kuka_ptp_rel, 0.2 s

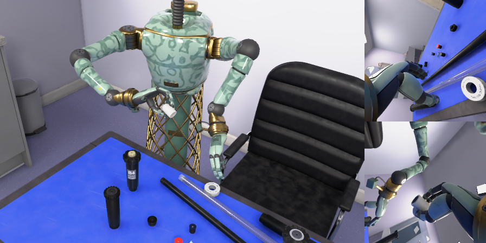R joints 84 38 76 97 -128 36 -5, 432 51 278, 51 81 -29, -36 51 78, 21, tips 12 22 104, 18 55 105, 3 57 105. L joints 119 23 18 106 28 47 -71, 497 245 116, 22 41 -89, -97 13 -18, 54, tips 13 -6 105, 18 -73 105, 4 -73 105. Torso joints 664. Camera 1330 227 848, -82 -12 -56, -18 98 6

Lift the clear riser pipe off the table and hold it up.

R: PTP_REL {A1 0.01, A2 0.07, A3 -0.09, A4 0.02, A5 -0.11, A6 0.25, A7 0.00}
R: GRIP(6.7)
L: PTP_REL {A1 -5.46, A2 -3.02, A3 -1.77, A4 -5.67, A5 -6.84, A6 -2.95, A7 -3.34}
L: GRIP(54.4)
